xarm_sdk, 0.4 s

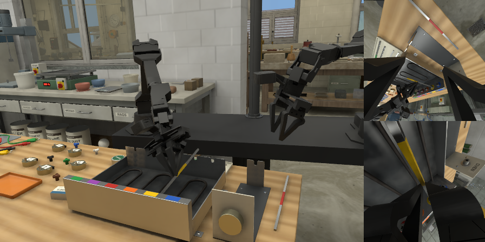R 577 -171 892, 61 36 -71, 14 83 54, 5. L 489 93 990, 11 -35 -93, 96 28 1, 66. Camera 1230 69 1239, -91 -29 -28, -29 96 -5
right.set_servo_cartesian([577.4, -171.1, 892.2, 142.4, 27.0, 151.2])
right.set_gripper_position(66)
left.set_servo_cartesian([488.5, 92.6, 990.2, 179.5, 21.8, 106.3])
left.set_gripper_position(850)

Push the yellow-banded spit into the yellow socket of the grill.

right.set_servo_cartesian([582.8, -171.8, 891.9, 142.3, 26.9, 151.1])
right.set_gripper_position(13)
